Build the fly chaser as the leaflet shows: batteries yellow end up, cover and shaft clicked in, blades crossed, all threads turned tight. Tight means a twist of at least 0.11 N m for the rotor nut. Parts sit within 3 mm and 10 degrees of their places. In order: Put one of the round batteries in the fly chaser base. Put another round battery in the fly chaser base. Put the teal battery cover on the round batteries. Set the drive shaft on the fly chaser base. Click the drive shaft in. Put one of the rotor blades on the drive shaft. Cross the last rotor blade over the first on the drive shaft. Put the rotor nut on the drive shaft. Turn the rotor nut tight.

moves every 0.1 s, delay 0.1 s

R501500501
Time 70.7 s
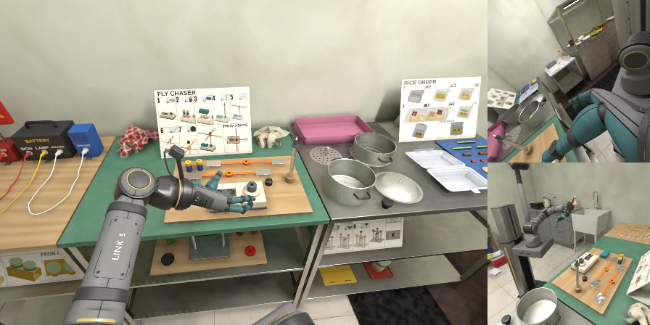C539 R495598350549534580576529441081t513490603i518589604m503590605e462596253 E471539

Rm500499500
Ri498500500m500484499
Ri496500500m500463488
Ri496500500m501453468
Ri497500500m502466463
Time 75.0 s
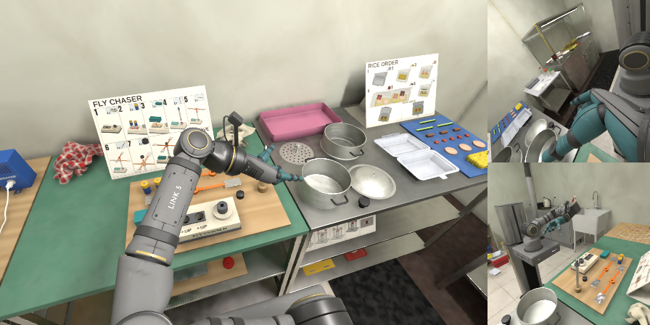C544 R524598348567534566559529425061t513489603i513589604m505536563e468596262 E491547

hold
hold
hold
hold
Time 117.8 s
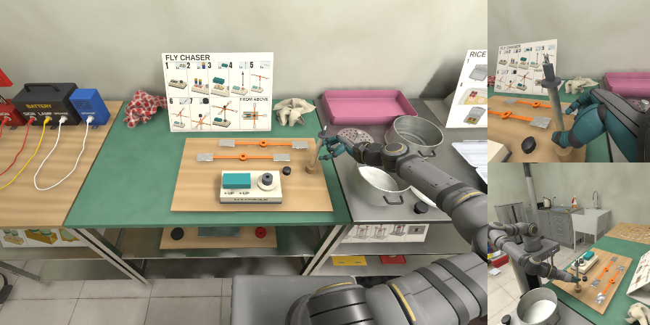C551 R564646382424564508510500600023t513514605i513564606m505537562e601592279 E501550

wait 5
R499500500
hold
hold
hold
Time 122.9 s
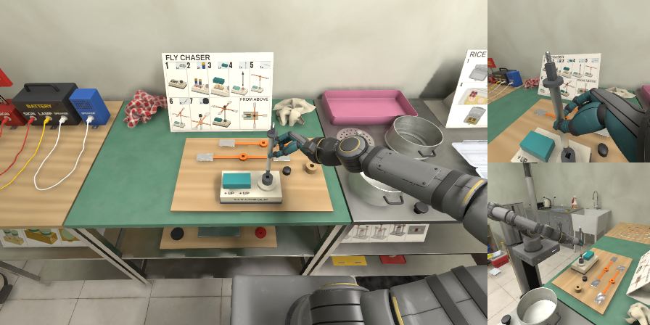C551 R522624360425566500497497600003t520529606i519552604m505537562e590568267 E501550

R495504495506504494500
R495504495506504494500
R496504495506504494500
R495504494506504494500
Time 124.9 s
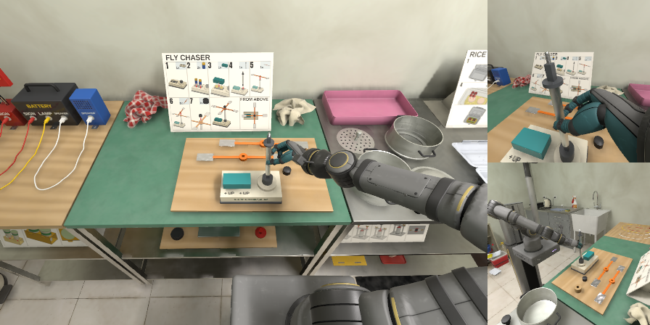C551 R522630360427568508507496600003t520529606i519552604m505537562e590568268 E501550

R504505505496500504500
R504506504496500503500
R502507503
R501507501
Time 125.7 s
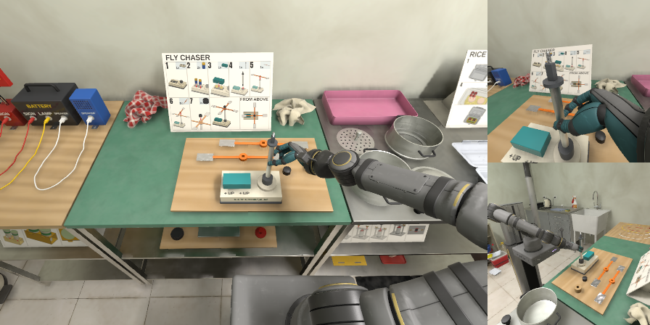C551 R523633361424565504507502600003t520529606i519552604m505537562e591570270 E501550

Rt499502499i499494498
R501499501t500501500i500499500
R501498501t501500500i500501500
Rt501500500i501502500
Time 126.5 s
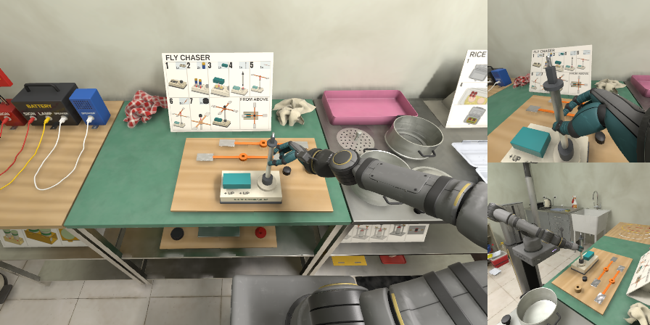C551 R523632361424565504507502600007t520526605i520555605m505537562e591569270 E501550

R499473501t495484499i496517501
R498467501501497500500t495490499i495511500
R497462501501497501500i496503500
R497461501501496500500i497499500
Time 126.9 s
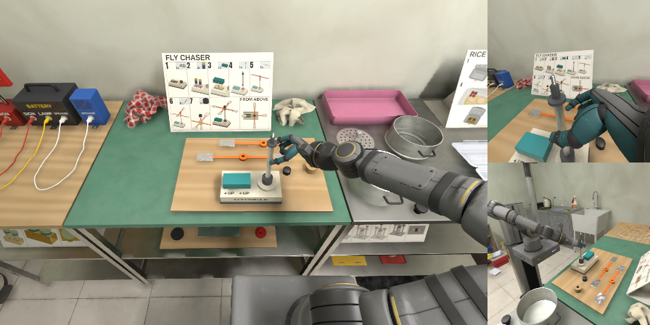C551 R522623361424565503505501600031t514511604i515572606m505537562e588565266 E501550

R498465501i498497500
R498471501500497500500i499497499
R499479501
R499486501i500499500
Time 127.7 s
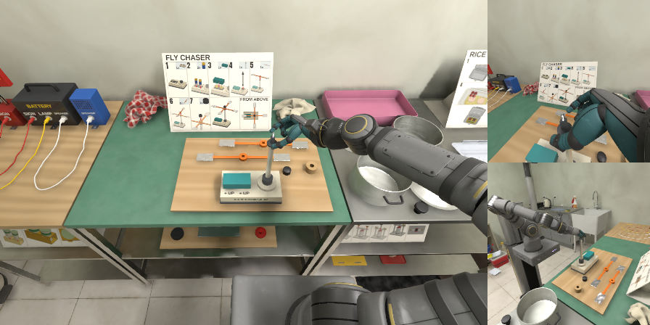C551 R521609361424565501501500600030t513510604i513569605m505537562e584562263 E501550

hold
R500501500t500505500i500495500
R501501500
R501502500t500505500i500495500
Rt500504500i500495500
Rt500504500i500495500
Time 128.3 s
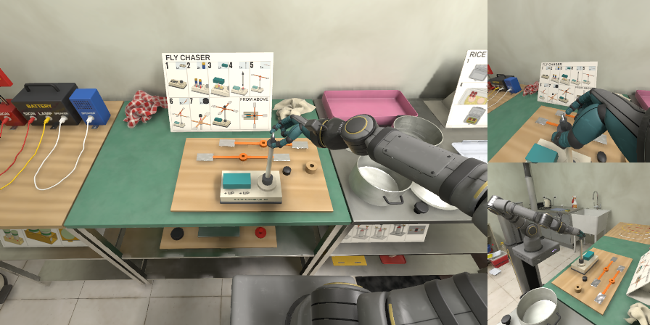C551 R521610361424565501501500600023t513515604i513563605m505537562e584562263 E501550

Ri500495500
Rt500504500i500495500
Rt499504500i500495500
Rt499504500i500494500
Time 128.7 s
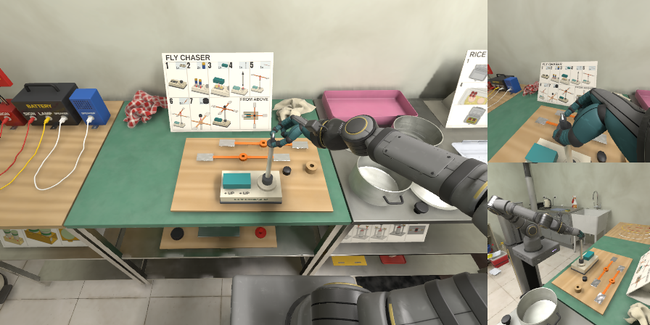C551 R521610361424565500501500600016t513519604i513557606m505537562e584562263 E501550

Rt500504500i500494500
Rt500504500i500494500
R500501501t500504500i500494500
R499503501t500504500i501494500
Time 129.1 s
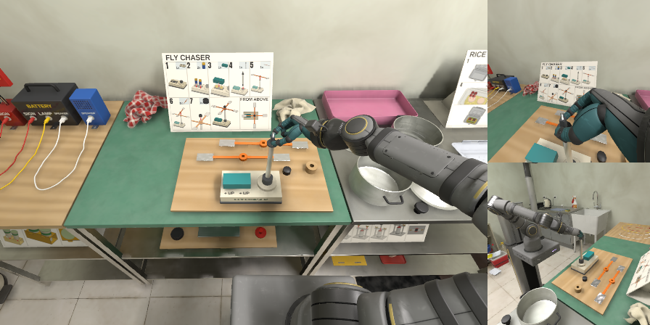C551 R521610361424565501501500600008t513523604i513551606m505537562e584562263 E501550

R499505501t500504500i501494500
R500507501t500504500i501494499
R500507501t500501500i500497499
R500508500t500507498i501492497m500500499
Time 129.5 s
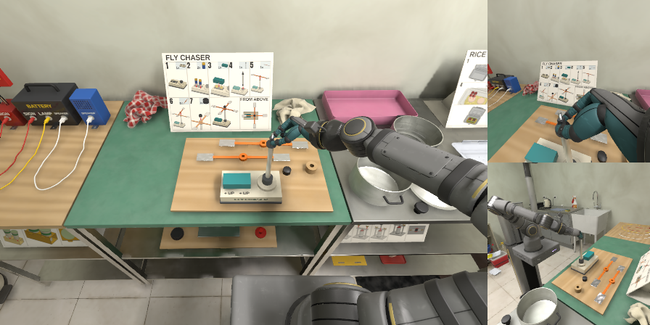C551 R521611361424565501501500600003t513526605i514545606m505537562e585562264 E501550

R500508500t500514495i502487494m500500497
R500506500500500500500t500517494i503484493
R500504500t500517494m500500497
R499500500m500500497
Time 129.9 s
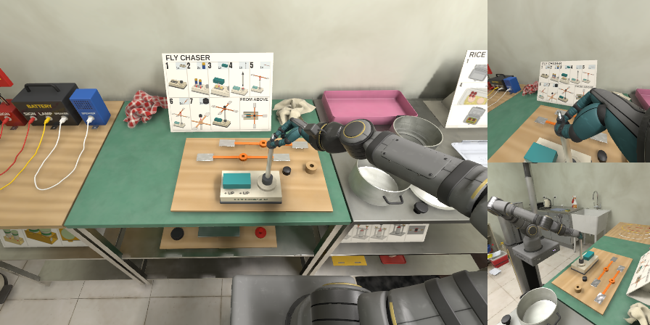C551 R521612362423564501501500600001t514527604i514544605m505537560e585563265 E501550

R499498500
R499495501m500500497
hold
hold
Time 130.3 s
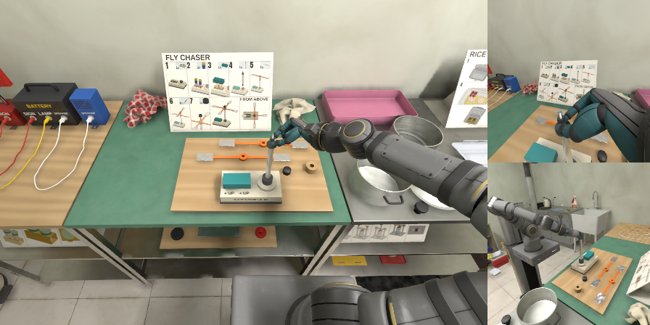C551 R521612361424564501501500600001t513527604i514545605m505537556e585562264 E501550

R500496500m500500498
hold
hold
Rt503515495m500501498
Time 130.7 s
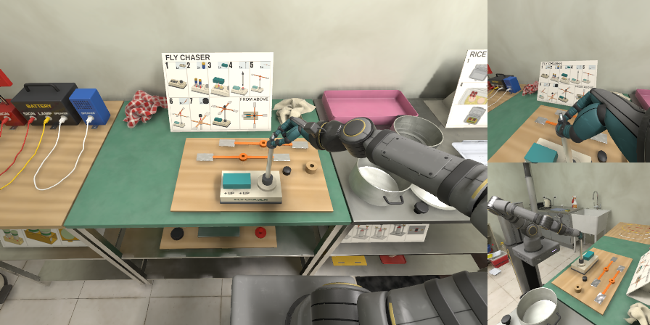C551 R521611361424564501501500600001t511527604i514545605m505537554e584562264 E501550

Rt502510497i502489496m500501499
Rt501502499i501497499m500500501
Rt500499500i500501500m500499501
R501497500t501499500
R501497500t500498500i499501499
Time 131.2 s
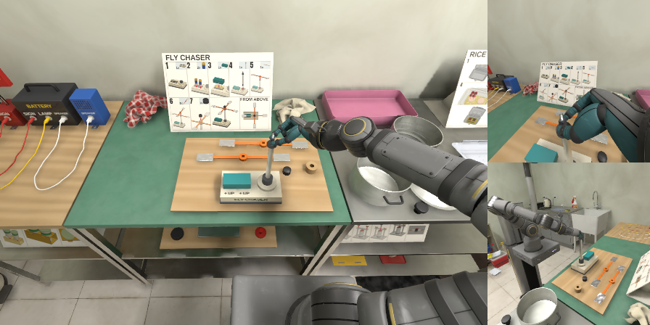C551 R521611361423564501501500600003t511526604i514547606m505537554e584562264 E501550

R501495500t500497500i499502499
R500492500t500494500i499509499m500500502
R500487500t501489500i499517499
R501484500t502485500i500521499m500500506
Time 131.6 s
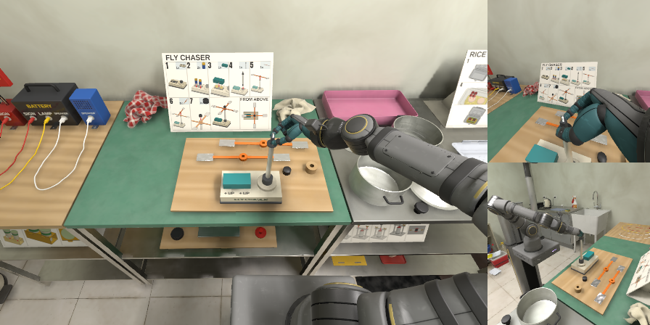C551 R521608361423564501501500600014t511520604i513556605m505537556e584561263 E501550

R505488500t501487500i500515500
R511496500t501493500m500500505
R518506500t500498500i500501501
R523516501500499501500
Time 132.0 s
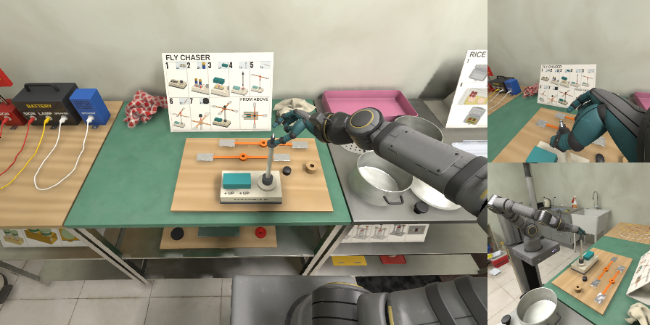C551 R524606361423564501501500600033t513508604i513570605m505537562e584561261 E501550

R525526506t500501500
R521534513500498501500
R514543522500498501500
R505549530500498501500
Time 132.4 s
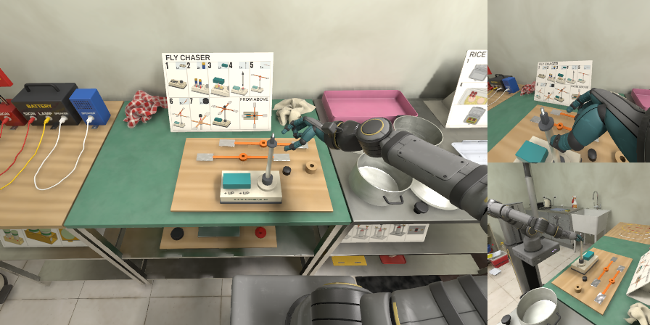C551 R530614363423563500500500600032t513509604i513569605m505537562e588566263 E501550

R496553536500498501500
R488553539500499501500
R481552540500499501500
R475551540500499501500
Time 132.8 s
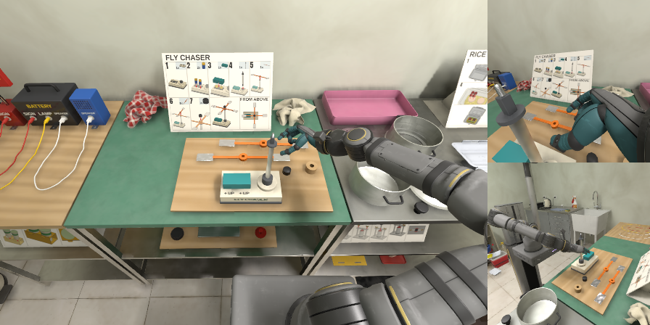C551 R528632376421562497497500600031t513509604i513569605m505537562e594579282 E501550

R471550539
R469548538500499501500
R469545536
R471541533500499501500
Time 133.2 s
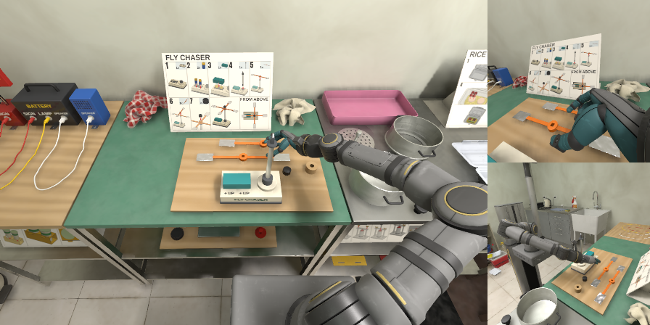C551 R519648388421561496495500600031t513509604i513569605m505537562e590592299 E501550

R475534528
R480527522
R486519516
R490512510
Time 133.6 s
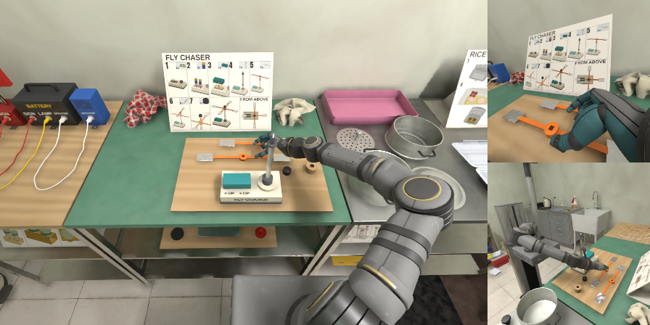C551 R512659396420560495494500600031t513509604i513569605m505537562e585601308 E501550

hold
R498502502
hold
hold
hold
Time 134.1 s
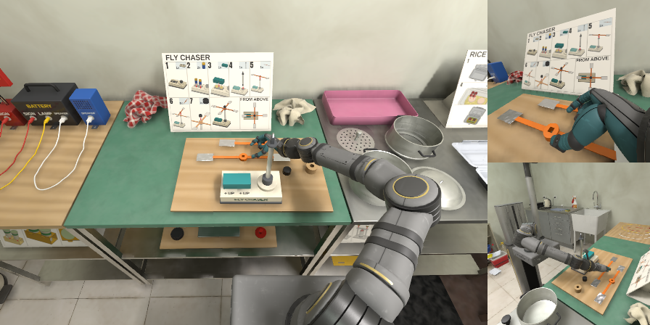C551 R510660397420560495494500600031t513509604i513569605m505537562e583603310 E501550

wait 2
R499501500
R497502500
R494505500
R491508500
R488512499
R485515499
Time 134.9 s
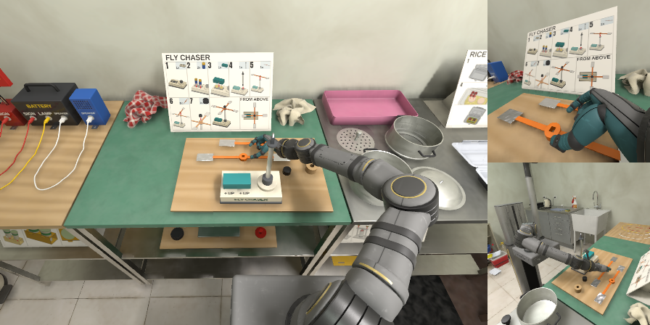C551 R508662398420560495494500600031t513509604i513569605m505537562e582604311 E501550

R485515499
R486513499
R490509499
R493506499
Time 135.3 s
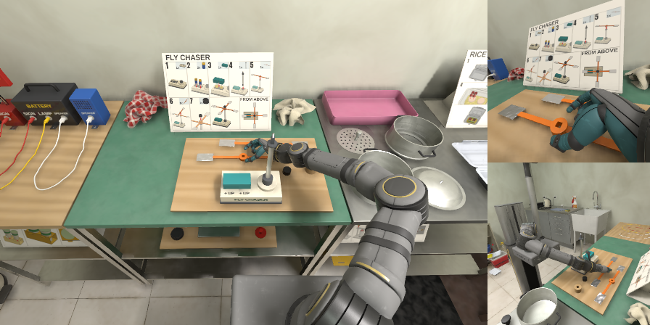C551 R504667397420560495494500600031t513509604i513569605m505537562e580607313 E501550

R497503500
hold
hold
hold
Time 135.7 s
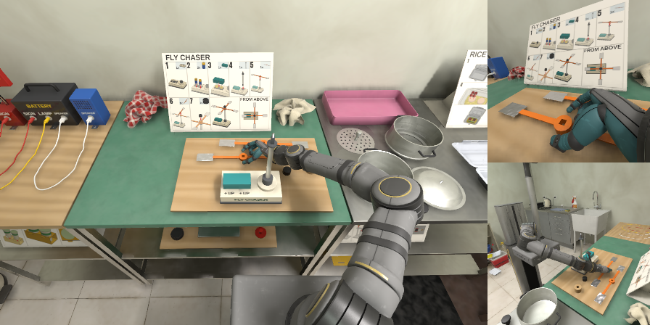C551 R502668397420560495494500600031t513509604i513569605m505537562e580608313 E501550

Rt500503500i500498500
Rt500505500i500495500
Rt500505500
Rt500505500i500495500
Rt500504500i500495500
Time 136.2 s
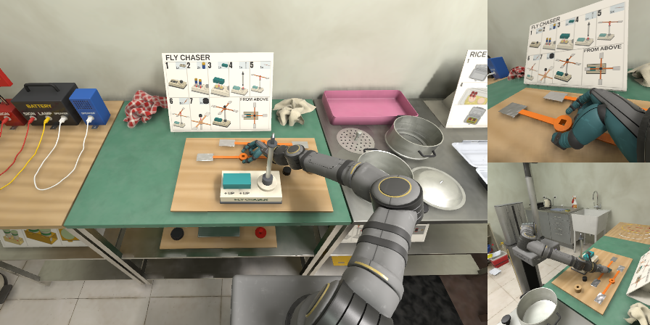C551 R502668397420560495494500600024t513514604i513564606m505537562e580608313 E501550

Rt500504500i500495500
Rt500504500i500494500
Ri500494500
Rt500499500i500498500
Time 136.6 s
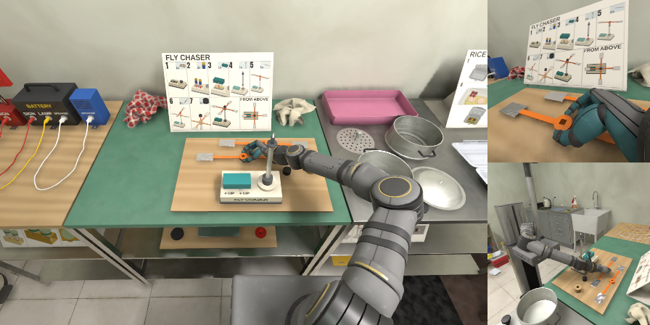C551 R502668397420560495494500600018t513517604i513559606m505537562e580608313 E501550

Rt500505499i500494498
Rt501510498i501490497m500500497
Rt501514497i502487496
R500499500t501514497i502488497
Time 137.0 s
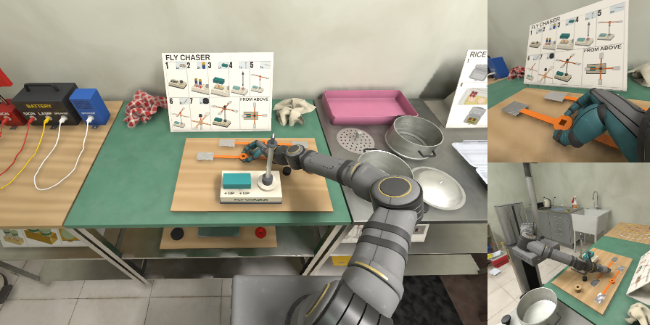C551 R502668397420560495494500600017t513518604i513557605m505537560e580608313 E501550

R500496500t501514497i502488497m500500497
R500491500
R501484500m500500497
R503477500
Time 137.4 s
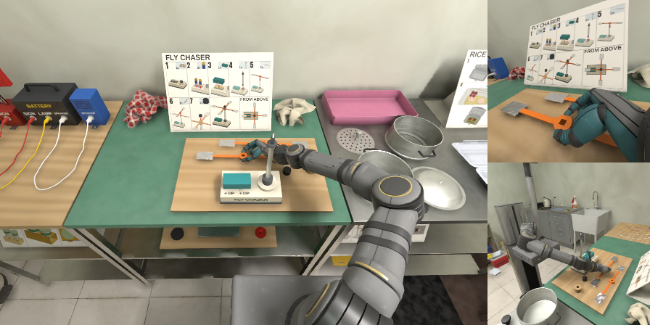C551 R502666397420560495494500600016t513518604i513557605m505537557e580606313 E501550

R505467501m500500498
R507457501
R509446502m500500498
R511439501
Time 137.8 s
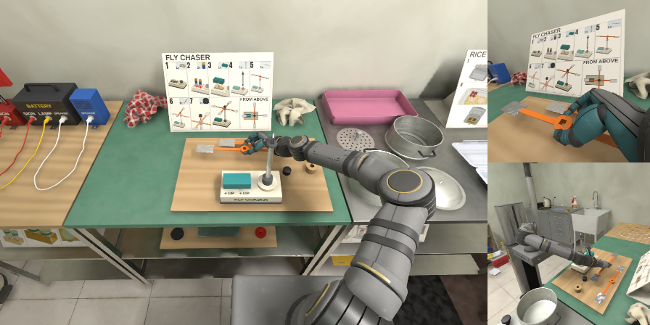C551 R504654398420560496494500600016t513518604i513557605m505537555e580597311 E501550

R512434499
R513432496m500501499
R512434489
R513437482e504463470
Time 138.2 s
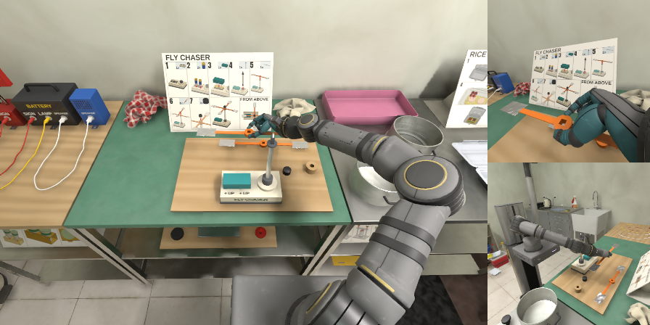C551 R508632397420560496495500600017t513518604i513557605m505538553e580582305 E501550

R514439474e507465464
R516442468e507466458
R517444462
R517449458
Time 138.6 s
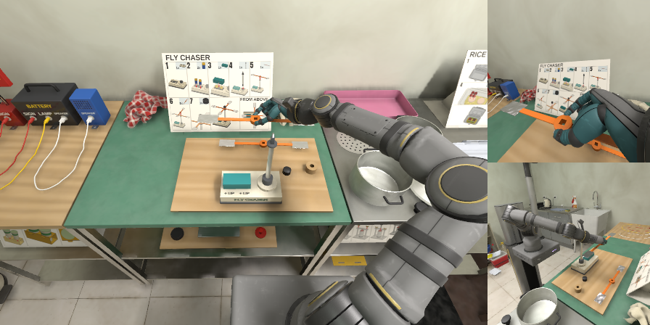C551 R513613387420560496495500600017t513518604i513557605m505538553e582570292 E501550

R517457454
R517468451
R516480454
R514489459
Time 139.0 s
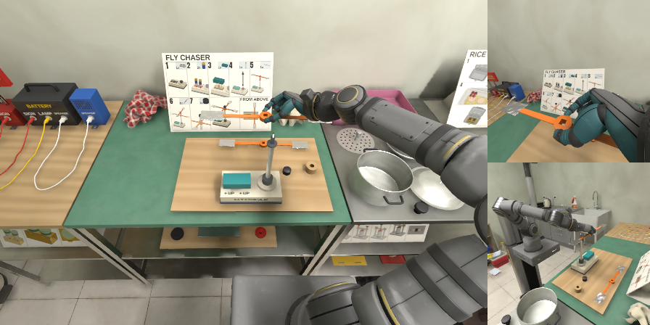C551 R518601372421561496495500600017t513518604i513557605m505538553e583563274 E501550

R510495470
R507498480
R504500490
R502500496
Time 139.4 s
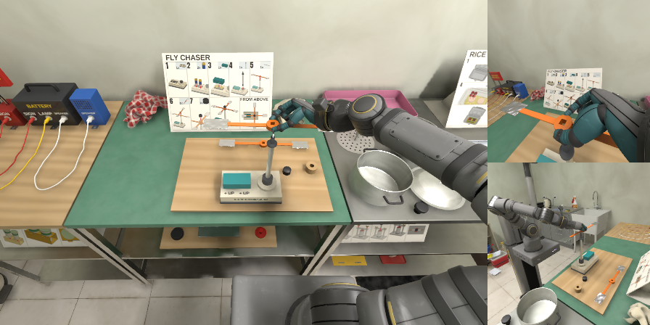C551 R521600364420560496495500600017t513518604i513557605m505538553e584562266 E501550

R501500499500499500500
hold
hold
Rt502514497
hold
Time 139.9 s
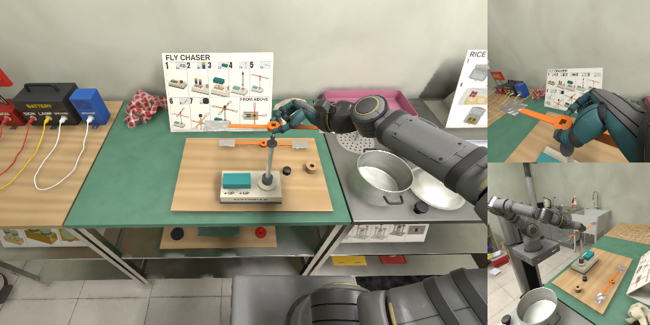C551 R521600363420560495494500600017t513518604i513557605m505538553e585563266 E501550

hold
R500501500501500501500
R501503498502499502500
R501504496504498503500
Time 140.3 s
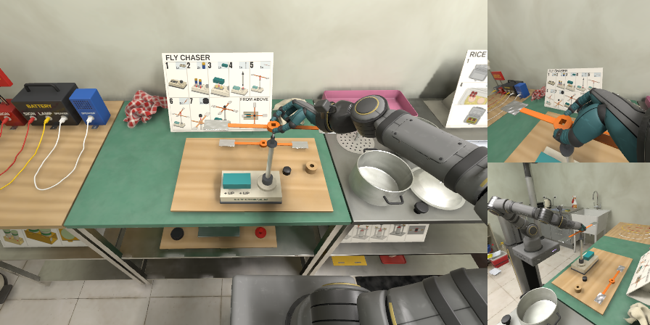C551 R521600363420560495494499600017t513519604i513557605m505538553e586563265 E501550

R502505495504497504500
R502506496505497504500
R502507497505498505500
R502507498505499505500
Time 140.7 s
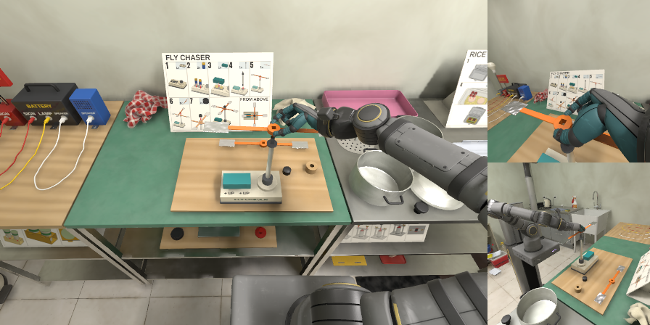C551 R521601362418557496491495600017t513519604i513557605m505538553e589567265 E501550

R502507499505500505500
R502508499504500504500
R501508499504500504500
R501507499
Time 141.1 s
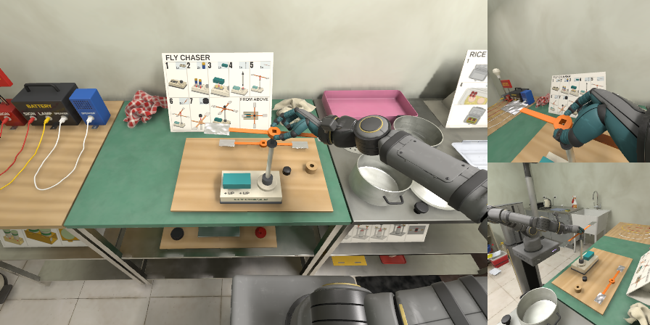C551 R522604361415553499491488599017t513519604i513557605m505538553e595574265 E501550

R500505500
R499503502
R497502503
R497501504497500497500
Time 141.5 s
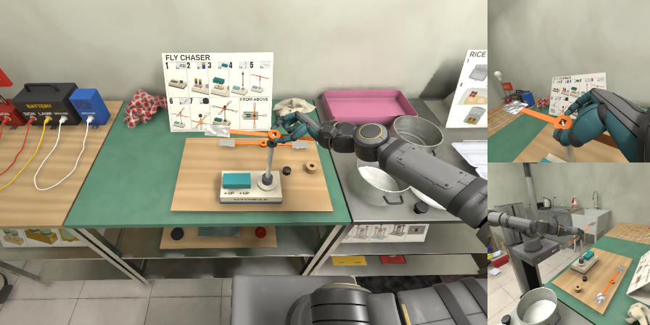C551 R522606361414551499491486599017t513519604i513557605m505538553e596576265 E501550

R498501503494501494500
R499502502492501492500
R500503501491500491500
R500504501493500493500
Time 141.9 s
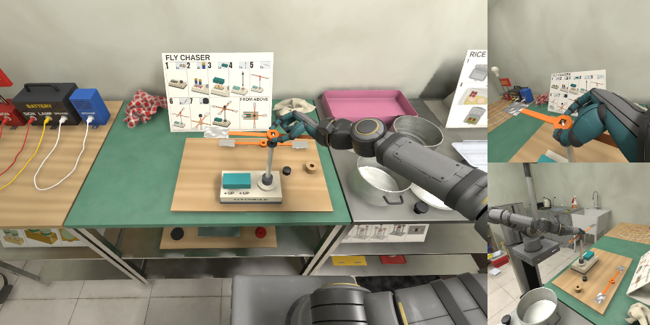C551 R521606362417556497491493599017t514519604i513557605m505538553e591569266 E501550

R500505501495500494500
R500506501497500497500
R500507500
R500507500
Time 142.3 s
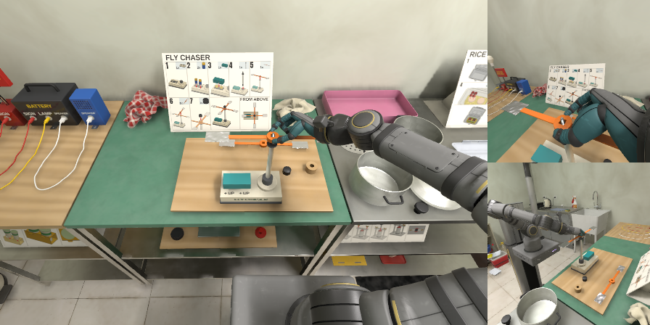C551 R521608362421561493491499600017t514519604i513557605m505538553e588566267 E501550

R500507500
R500507500
hold
hold
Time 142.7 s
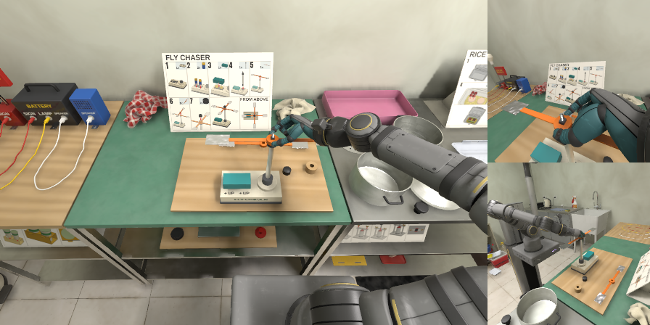C551 R521611362421561493491500600017t514519604i513557605m505538553e589567268 E501550

R500501501
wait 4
R500499500t501510498i501491498
Rt500503499i500497499
R501498500t500499500i500501500
R501498501t500499500i500501500
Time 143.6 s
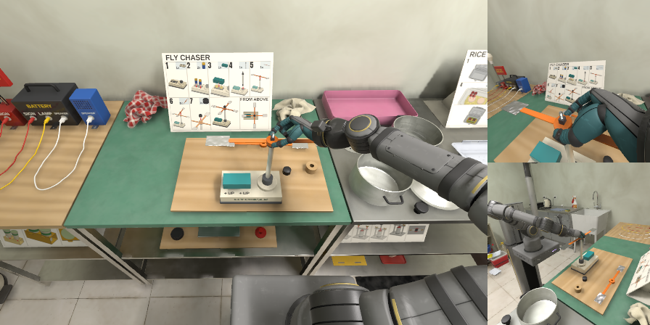C551 R521611362421561493491500600018t514518604i513558605m505538553e589567268 E501550

R501495501t500498500i500502500
R500493501t500498500i500502500
R501487500t500495500i500506500m500500501
R504483500t500493500i500509500m500499505
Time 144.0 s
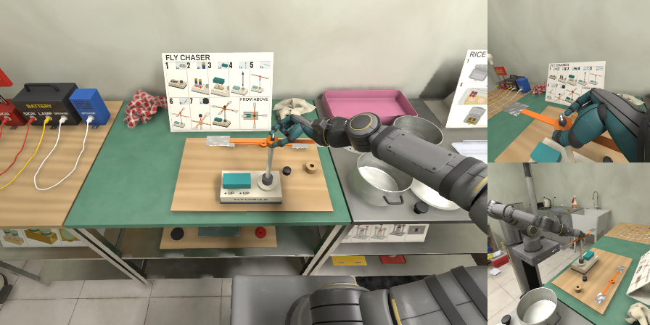C551 R521609362421561493491500600021t514515604i513561605m505538553e588566267 E501550

R510480501m500500505
R515481502m500500505
R520487509500501500500t499499500m500500505
R523494517
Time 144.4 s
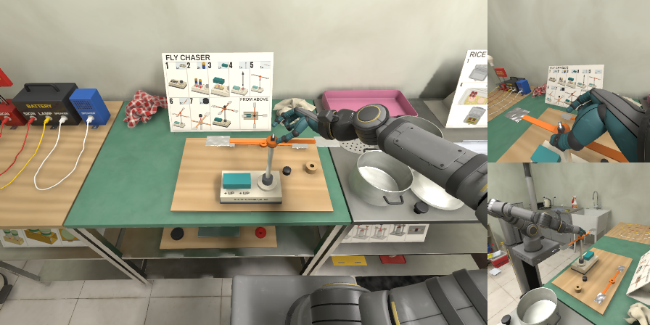C551 R525604362421561493491500600031t513509604i513569605m505537559e587565265 E501550

R526503530500501500500
R528510540500501500500
R529517549500502501500
R528524553
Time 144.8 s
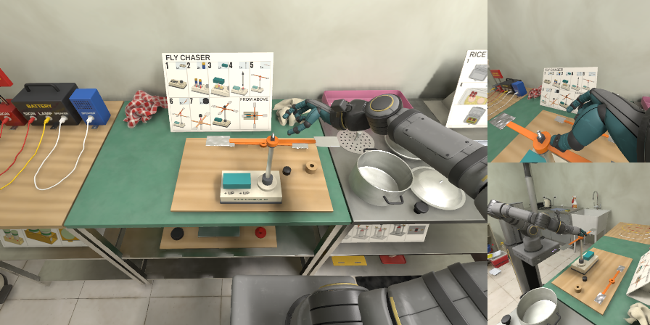C551 R533604372421561494492500600031t513509604i513569605m505537562e589569274 E501550

R525534553500502500500
R521542551500502500500
R515551545500502499500
R509557540
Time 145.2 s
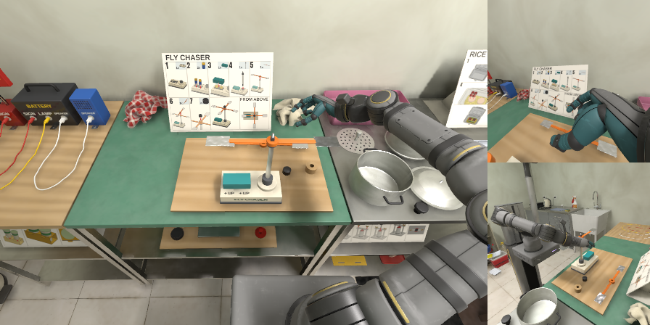C551 R541615388420560495493500600031t513509604i513569605m505537562e590579290 E501550

R502561535500502499500
R497563532500502500500
R491562530
R486561530500502500500
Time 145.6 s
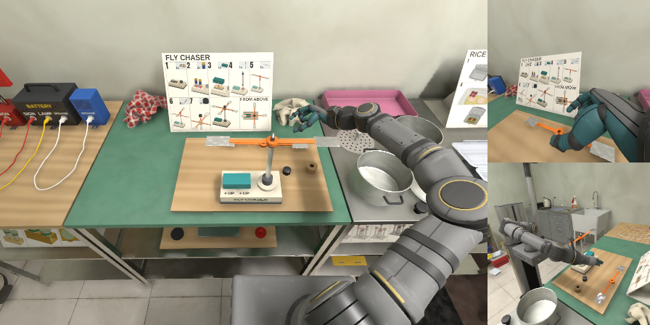C551 R542632399420560495494500600031t513509604i513569605m505537562e590589299 E501550

R482558530
R479553529
R479545525501502500500
R482536521
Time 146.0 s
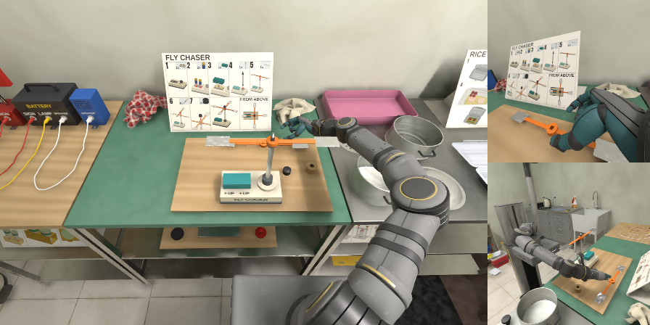C551 R536653409420560496495500600031t513509604i513569605m505537562e582606311 E501550

R486525515
R490516510
R494509505
hold
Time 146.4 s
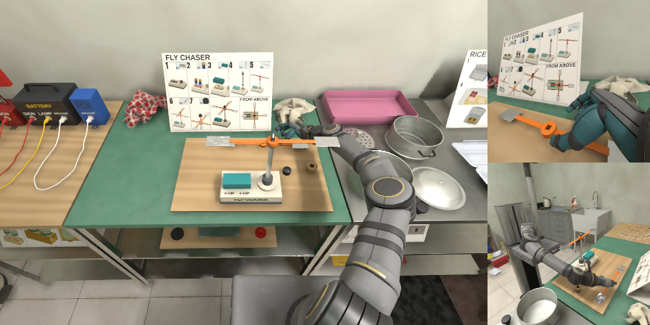C551 R532661414420560497496500600031t513509604i513569605m505537562e577612315 E501550

hold
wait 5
R499500500
R497501500
R493504500
